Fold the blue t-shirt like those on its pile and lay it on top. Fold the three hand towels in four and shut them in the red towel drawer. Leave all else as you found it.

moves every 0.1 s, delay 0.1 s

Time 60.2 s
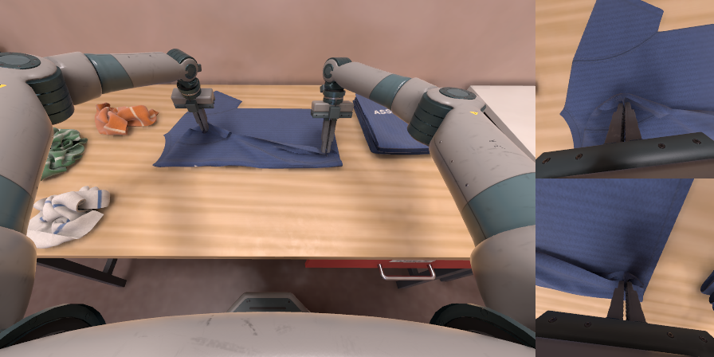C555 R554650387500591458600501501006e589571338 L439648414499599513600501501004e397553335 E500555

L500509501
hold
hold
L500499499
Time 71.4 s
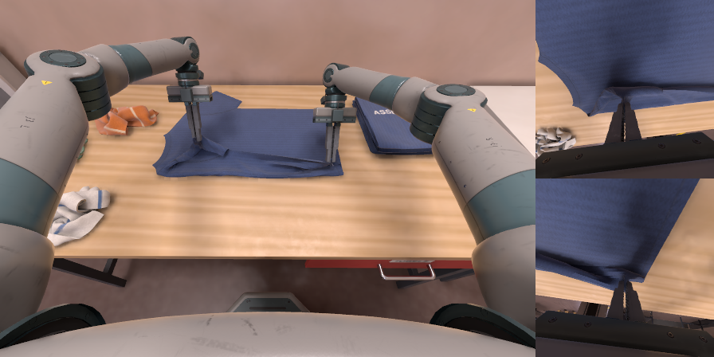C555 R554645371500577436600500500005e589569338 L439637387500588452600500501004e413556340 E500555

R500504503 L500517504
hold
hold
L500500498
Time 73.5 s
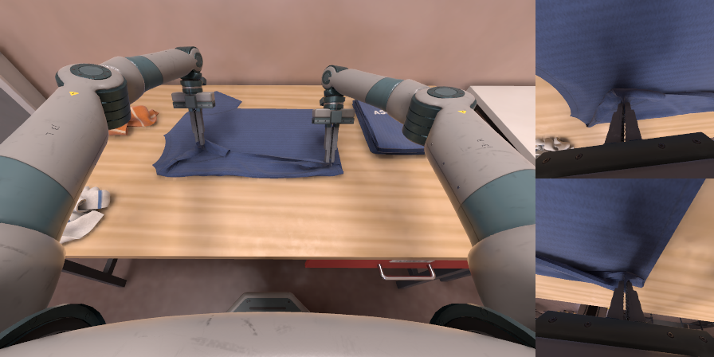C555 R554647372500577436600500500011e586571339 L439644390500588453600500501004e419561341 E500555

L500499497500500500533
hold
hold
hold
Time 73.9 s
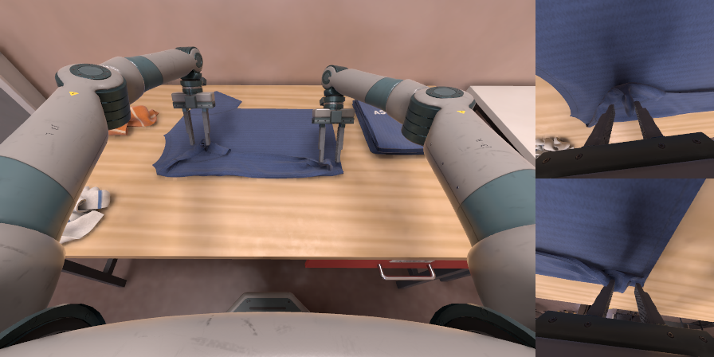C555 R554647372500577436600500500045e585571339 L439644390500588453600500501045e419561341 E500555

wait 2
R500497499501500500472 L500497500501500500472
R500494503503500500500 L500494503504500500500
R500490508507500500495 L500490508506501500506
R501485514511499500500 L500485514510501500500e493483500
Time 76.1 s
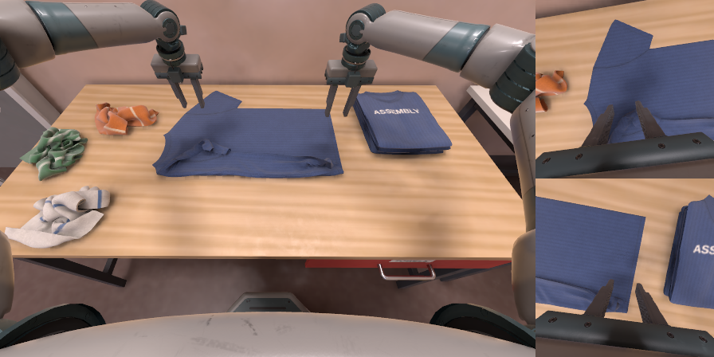C555 R559619403500600506600500501050e610546332 L436618412500599517600500500050e391534331 E500555

R507479521516500500500 L494482506514500500500
R506482517513500501500 L494486504511500500500
R505487512510500501500 L496488502508500500500
R503492507 L498493501505500500500
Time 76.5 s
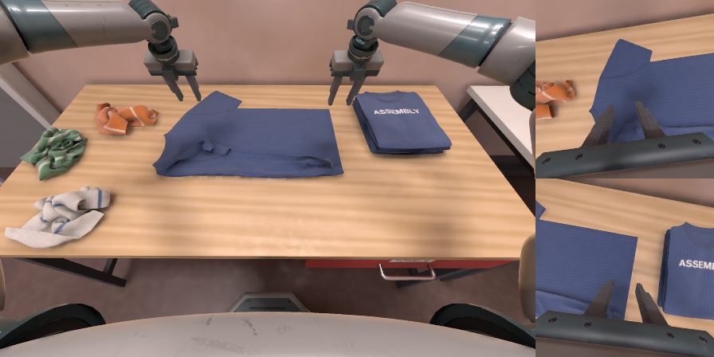C555 R561613410500598522600500501050e615543329 L434613415500595532600500500050e384531326 E500555

R501496503503500500500
hold
hold
hold
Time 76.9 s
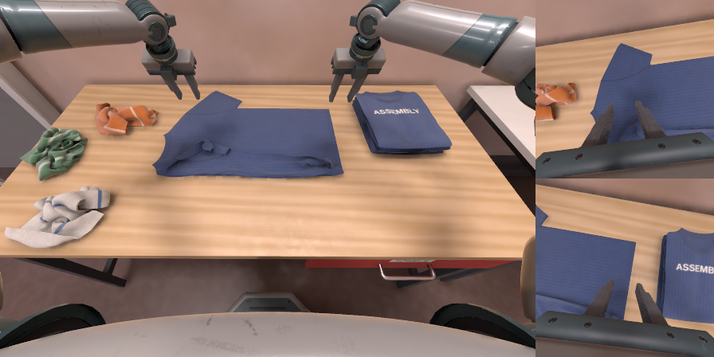C555 R561612411500597526600500501050e617542328 L433612415500594534600500500050e382531325 E500555

hold
hold
hold
L499499500
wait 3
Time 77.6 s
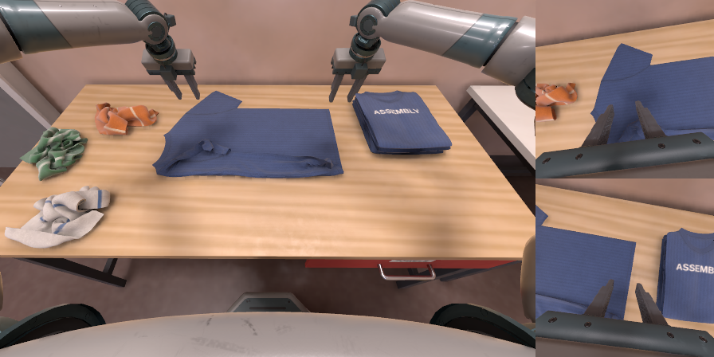C555 R561612411500597526600500501050e617542328 L433612415500594534600500500050e382531325 E500555

hold
B505500500
B514500500
B526500500
B536501500
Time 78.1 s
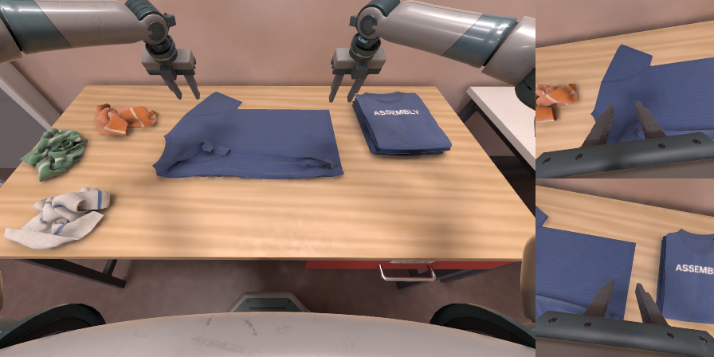C555 R561611412500597526600500501050e616543330 L433611416500594535600500500050e382531327 E500555

B542501500
R500500500 B544501500
L500498497 B540500500
B533500500
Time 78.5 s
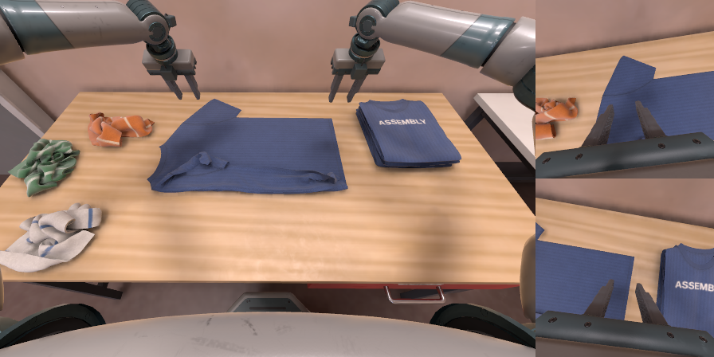C555 R561612411500597525600500501050e616543328 L433612416500594534600500500050e383531325 E500555

B522500500
B511500500
hold
hold
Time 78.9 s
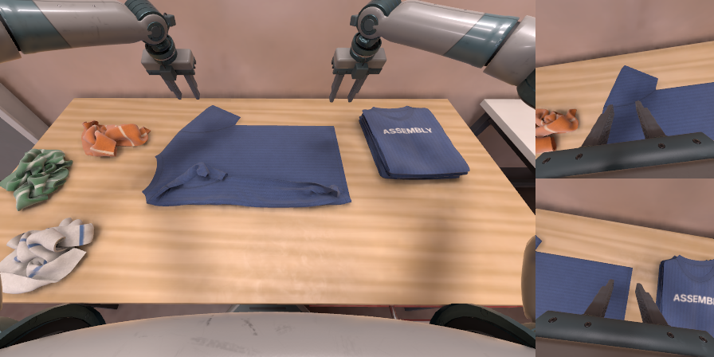C555 R561612410500597525600500501050e617542327 L433612414500594534600500500050e382530323 E500555

hold
hold
hold
hold
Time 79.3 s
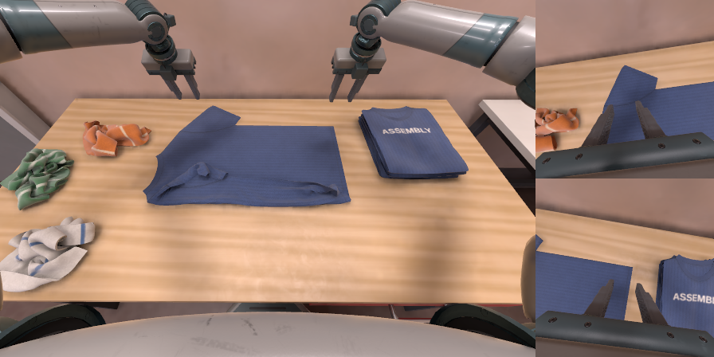C555 R561611411500597526600500501050e617542329 L433611415500594535600500500050e382531325 E500555

hold
hold
hold
hold
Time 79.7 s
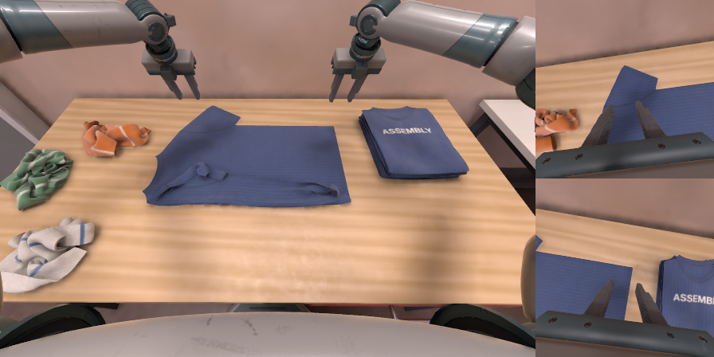C555 R561612411500597526600500501050e617542328 L433612415500594534600500500050e382531325 E500555

hold
R494499491500500501497 L501499493499500500500
R487499482500499502494 L502499486498500500500
R478499471501499503500 L502499477496500500500
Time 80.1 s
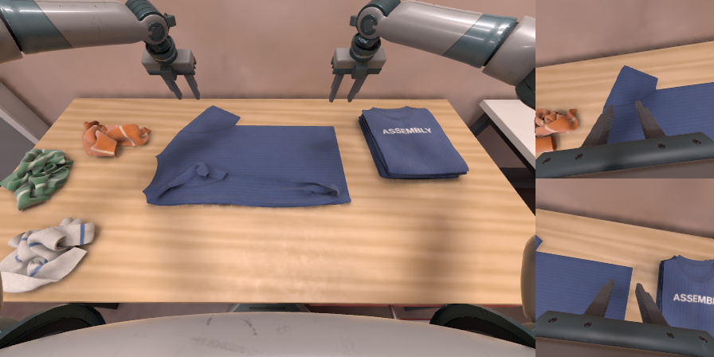C555 R561612411500597526600500501047e617542328 L433612415500594534600500500050e382531325 E500555

R471499463501499504495 L503499471494500500497
R464500456501499506500 L504501465492500500500
R459501451500498507496e506503496 L505502461491500500500
R455502448500498508500 L504504459491500500500e495497496
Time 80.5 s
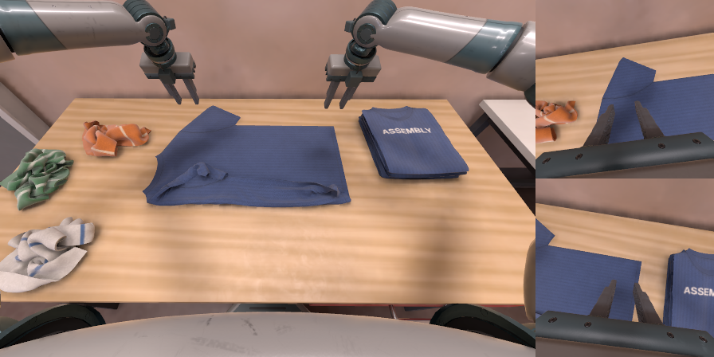C555 R553612401496596527600504502039e620543326 L434612407500596529600500500047e380530323 E500555

R454503448500497508495 L504505458490500500500e496495496
R452503449500497508500 L504506459490500500500e496498497
R452504450500497508495 L505508459490500500500e497501498
R451505453500498508500 L504509461490500500497e498502499
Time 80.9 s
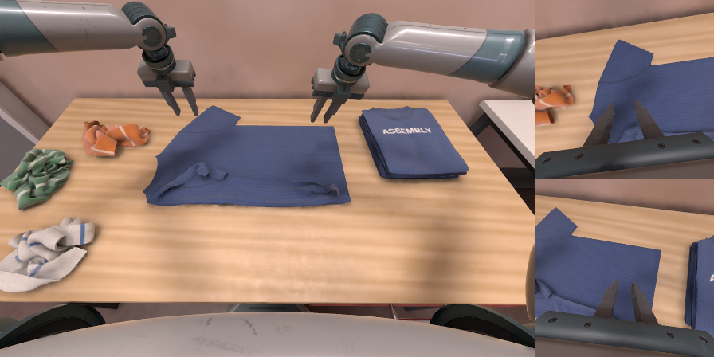C555 R539613385487595527599512505030e622544325 L435614395500598519600500500047e377529321 E500555

R452505455500498508495 L504510463490500500500e499503500
R452506457501498507500 L503510465490500500500
R452507459501497508495 L503511465490500500500
R451508461501497508500 L503512467490500500500
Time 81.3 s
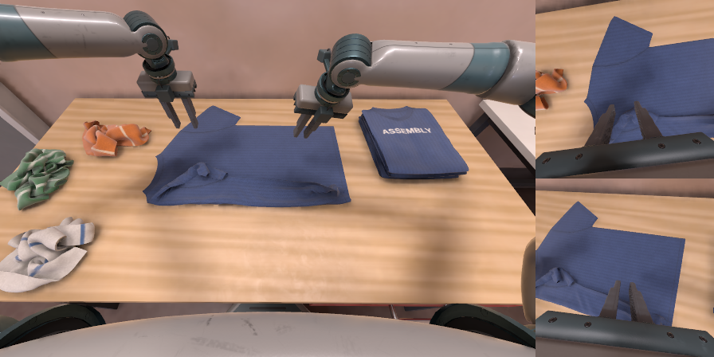C555 R523614371479594528598520507020e619546327 L437617383500600509600500500044e376529320 E500555

R452508464500498508495 L503513468490500500500
R452508466500498508500 L504514470490500500500
R452509469500498508497 L503514471490500500497
R452510472501497508500 L503515473490500500500
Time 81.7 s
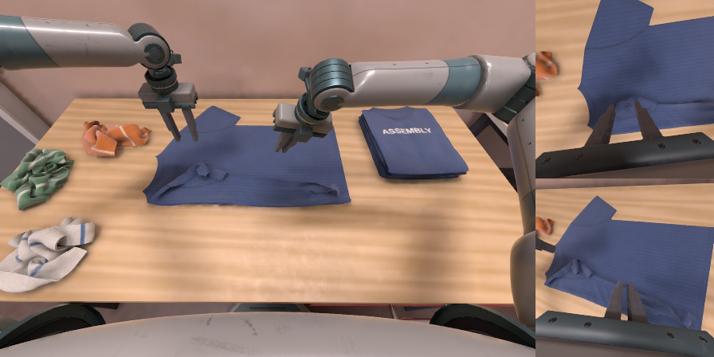C555 R507617359470591528595528509010e612552332 L438621373500600498600500500044e375531320 E500555

R452510474501497508495 L503516474490500500500
R452511477501497508500e467520512 L503516475490500500500
R452511480501498508500e467522511 L502516477490499500500e505510506
R452515482501498507500e466525509 L502517478491499500500e507510505
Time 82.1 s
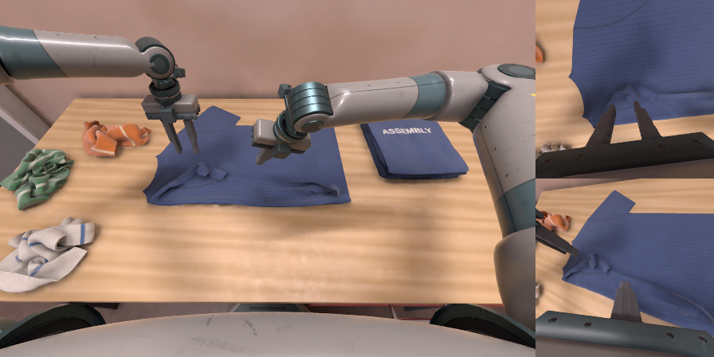C555 R492621351462588528592536512000e602559336 L438626365500599487600500500041e375535321 E500555

R452518484500498508500e466529507 L502519480492500500500
R452525485500498508500 L502522481494500500500
R452529487500498508500 L502525482494500500500
R452535487500497508500 L502529483495500500500
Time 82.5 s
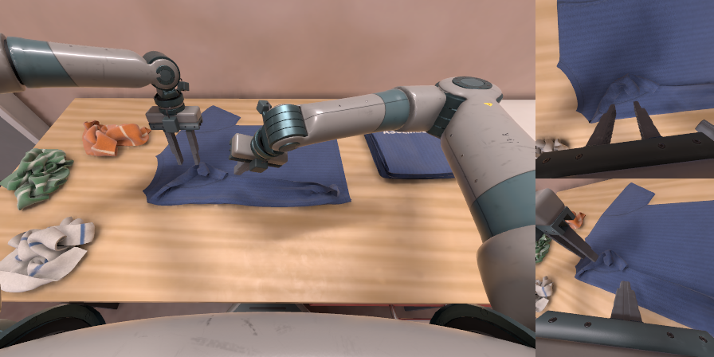C555 R476626346454585527589543514000e591567339 L439633358500598478600500501041e377538322 E500555

R453538489501497507500 L502531485495500500500
R457539491501498507500 L501530487496500500500
R462536493501498506500e475537492 L501528489496500500500
R470530495500499505500e481528493 L501523491497500500500
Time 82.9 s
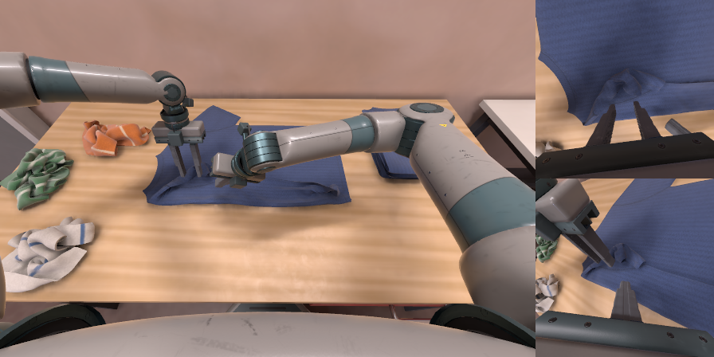C555 R461638342447581525585550517000e580581338 L439642353500596472600500501041e378544323 E500555

R477523497500499504500 L502518494498500500500
R486514498500499503500 L501511496
L501505498
R498501499
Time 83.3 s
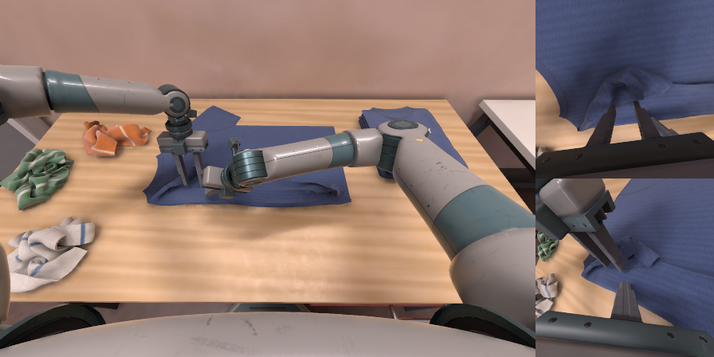C555 R452648341443579525582554518000e574589336 L440650351500595469600500501041e379548324 E500555

hold
hold
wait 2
R502499500 L502499499
hold
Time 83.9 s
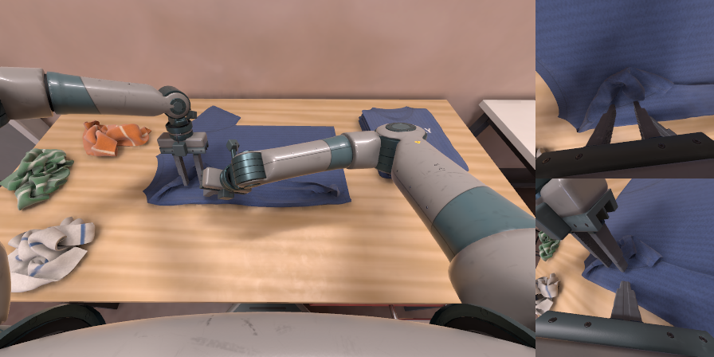C555 R451648341443578524582555518000e574590335 L440650351500595469600500501041e379549324 E500555

hold
hold
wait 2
R501501499
R501502499
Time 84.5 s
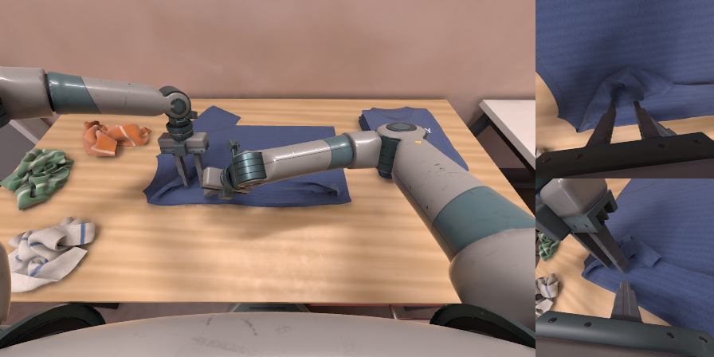C555 R452648341443578524582554518000e574590335 L440650351500595469600500501041e379549325 E500555

R501504499
R501504499
R501505499
R501505499
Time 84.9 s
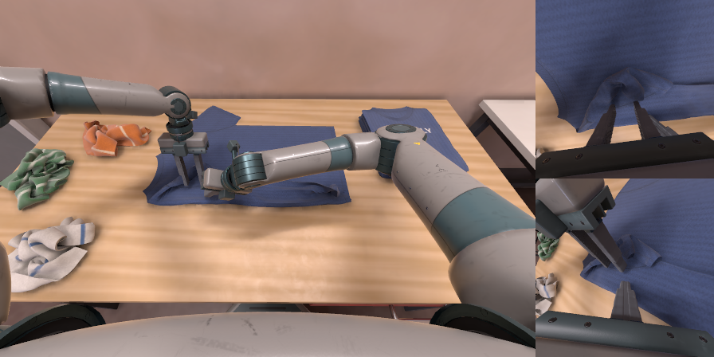C555 R452649341443578524582554518000e574591335 L440650351500595469600500501041e379549325 E500555

R501505499
R501504499
R501504498
R501504498
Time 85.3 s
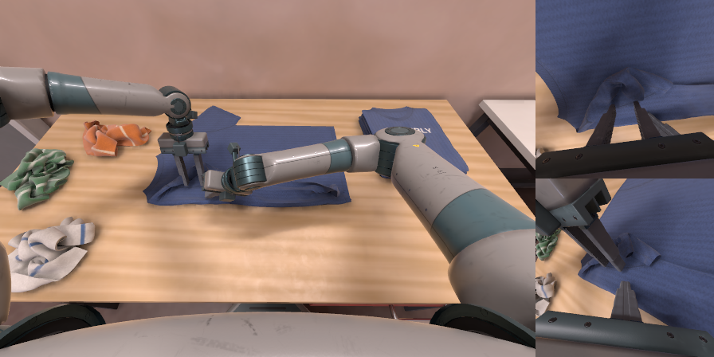C555 R452651341443578524582554518000e574592334 L440650351500595469600500501041e379549325 E500555

R501504499
R501504499
R501505499
R501499499
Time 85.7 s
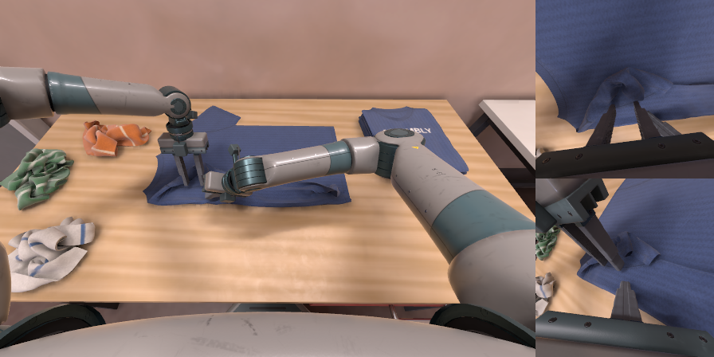C555 R452652341442578525582555518000e575593334 L440650351500595470600500501041e379549325 E500555

hold
hold
hold
hold
hold
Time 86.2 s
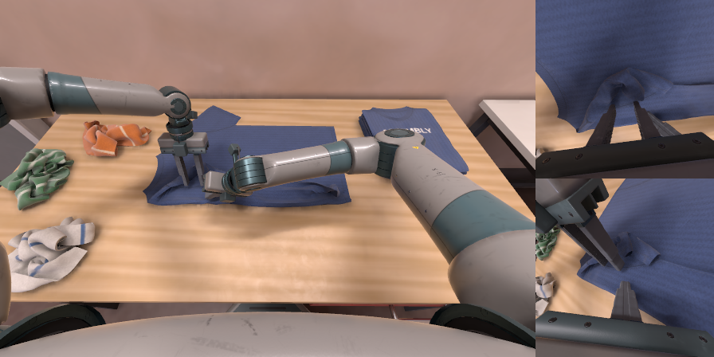C555 R452652341442578524582555518000e575593334 L440650351500595469600500501041e379549325 E500555

L501502501
R500501499 L500505503
L500507507
L500505511
L500503517500500500497
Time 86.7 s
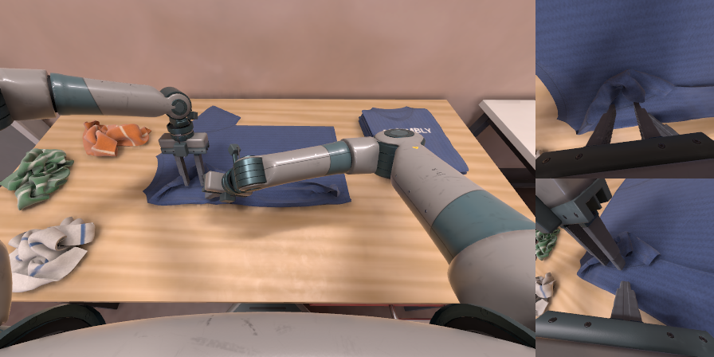C555 R452652341442578525582555518000e575593334 L440652352500595469600500501041e380550325 E500555

L500501521
L500500523
L500499523501500500497
L500499523
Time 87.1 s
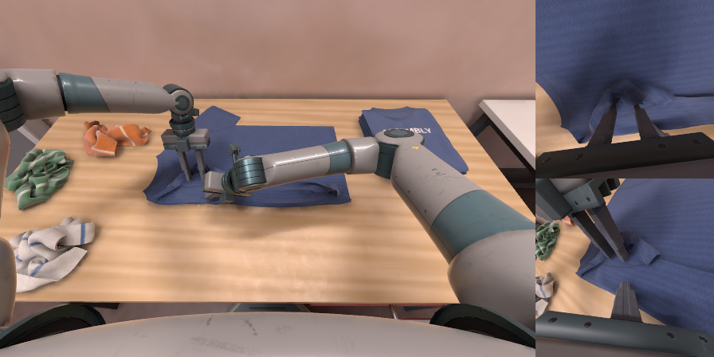C555 R452652341442578525582555518000e574593334 L439653358501595469600500501038e383552327 E500555

L500499523501500501497
L500499523
L499499524501500501497e518501510
L499499524
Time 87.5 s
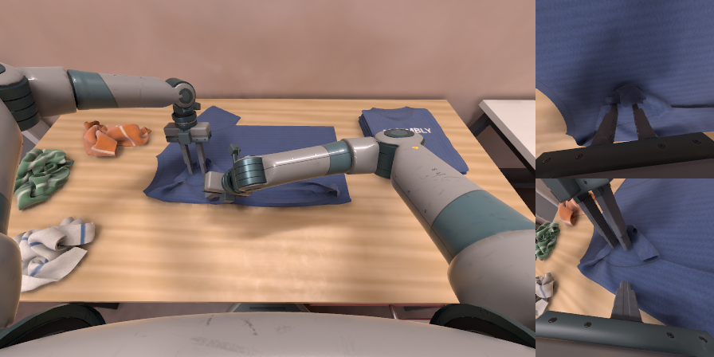C555 R452652341442578525582555518000e574593334 L439653366500595469600500501032e386553329 E500555

L499499524502500500500
L500499523
L500499523502500500497
L499499523
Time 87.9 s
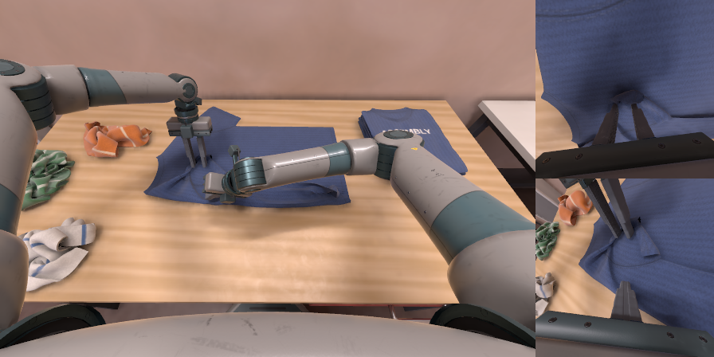C555 R452653341442578525582555518000e574594334 L439654374500595470600500501029e391554332 E500555

L499499523501500500497
L499499523
L499499523501500500497
L500499523
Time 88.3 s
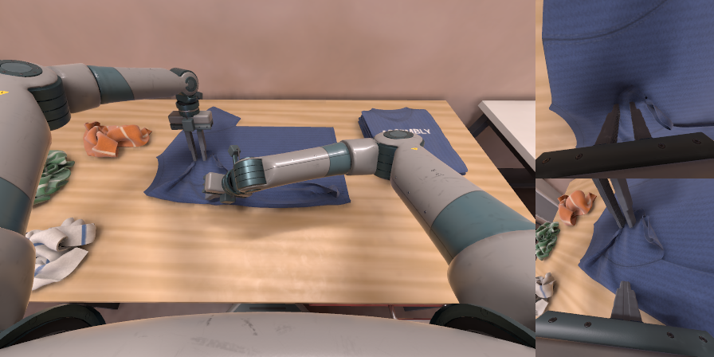C555 R452653341442578525582555518000e574594334 L438654382501596471600500501023e396556334 E500555

L499499523502500500500
L500499523
L499498523503500501500
L499498524504501501500
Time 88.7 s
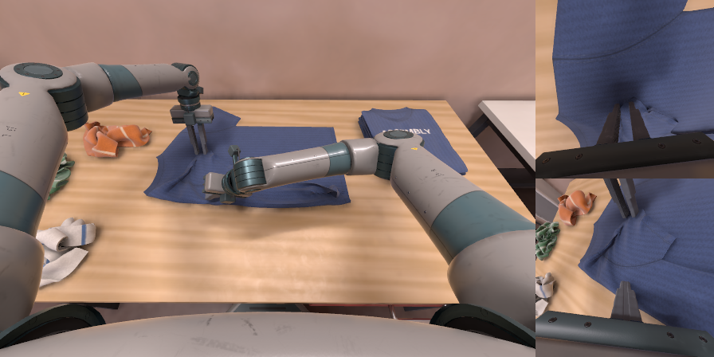C555 R452653341442578525582555518000e574594334 L438654389501596472600500501020e402558336 E500555

L499497524506500501500
L499497523507500500500
L499496520507500500504e509496503
L499493517508500500500e503495503
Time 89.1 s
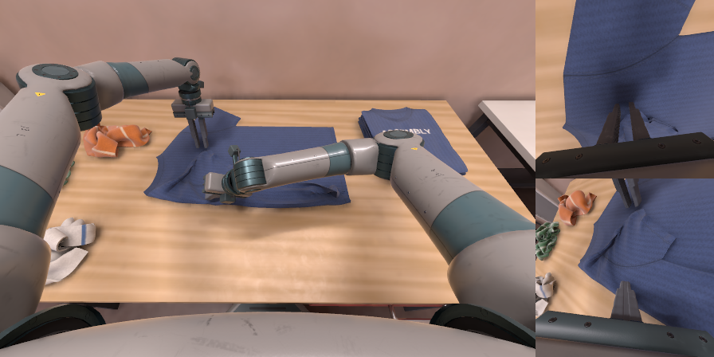C555 R452653341442578525582555518000e574594333 L437653397500597477600500501020e406560338 E500555

L499490515508500500500e498492500
L499486513509500500500e492490498
L499485510509500500505
L499483508509500500500
